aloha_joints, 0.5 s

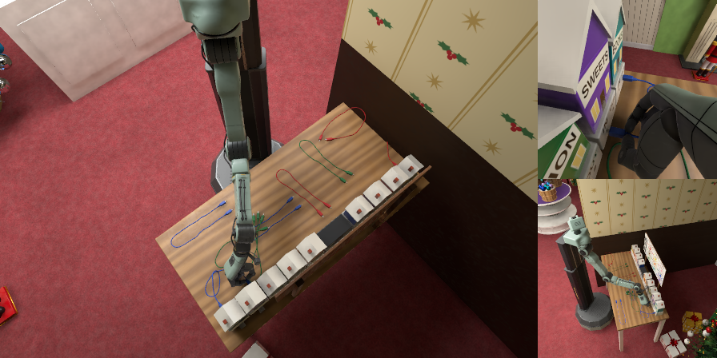R joints -5 25 67 -17 -61 81, 769 33 26, 30 38 -87, 48 -85 -20, 0, tips 20 42 129, 25 67 131, 8 52 77, -13 50 69. Torso joints 708. Base. Camera 920 181 1485, -38 -3 -92, 1 100 -4
[-0.081, 0.435, 1.167, -0.292, -1.062, 1.409, 0.00, 0.020, 0.042, 0.129, 0.025, 0.067, 0.131, 0.008, 0.052, 0.077, -0.013, 0.050, 0.069, 0.708, 0.000, 0.000, 0.000]

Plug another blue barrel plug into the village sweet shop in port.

[-0.083, 0.441, 1.157, -0.294, -1.059, 1.411, 0.00, 0.025, 0.059, 0.119, 0.028, 0.051, 0.121, 0.008, 0.054, 0.076, -0.013, 0.051, 0.067, 0.708, 0.000, 0.000, 0.000]
